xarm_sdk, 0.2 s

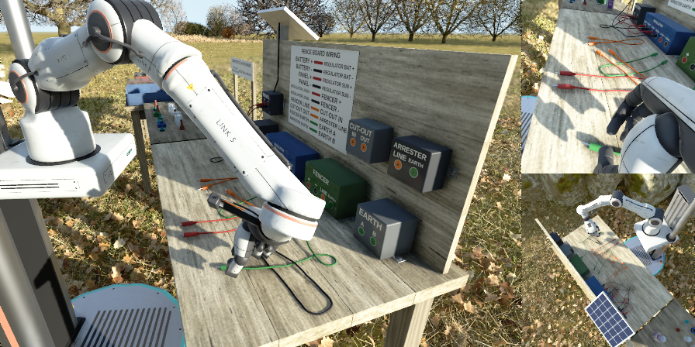R 498 -245 22, -41 8 -91, 20 98 -1, 8, tips 24 45 154, 25 88 156, 9 62 105, -14 57 94, -30 55 85. Base. Camera 520 -806 495, 6 91 -42, 100 -7 0
arm.set_servo_cartesian([498.1, -245.0, 21.7, -179.6, -24.9, 168.4])
arm.set_gripper_position(53)
arm.move_thumb(24.2, 45.2, 154.4)
arm.move_index(24.8, 88.5, 156.3)
arm.move_middle(9.3, 61.5, 104.8)
arm.move_ring(-14.0, 57.1, 93.8)
arm.move_little(-30.2, 55.0, 84.7)
base.move(0.0, 0.0, 0.0)

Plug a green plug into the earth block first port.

arm.set_servo_cartesian([486.5, -245.0, 4.0, -179.7, -24.8, 168.0])
arm.set_gripper_position(55)
arm.move_index(24.6, 88.0, 156.2)
arm.move_middle(9.2, 62.2, 104.7)
arm.move_ring(-14.1, 57.1, 93.7)
arm.move_little(-29.8, 55.0, 84.7)
base.move(-0.1, -0.1, 0.0)
